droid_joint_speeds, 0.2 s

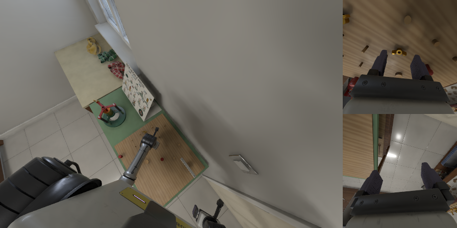R joints -58 15 -6 137 3 -78 15, 50 -250 203, 0 0 -100, 0 -100 0, 94. L joints -21 -9 3 99 -7 -79 -7, 248 199 67, -1 0 -100, -5 -100 0, 58. Torso joints 617. Base. Head 27 68. Camera 211 26 961, 33 17 -93, 46 -89 0

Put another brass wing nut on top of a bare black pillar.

[0.00, 0.00, 0.00, 0.00, 0.00, 0.00, 0.00, 0.00, 0.07, 0.02, 0.02, -0.30, 0.01, 0.23, 0.03, 0.38, 0.000, 0.000, 0.000, 0.00, 0.00, 0.00]
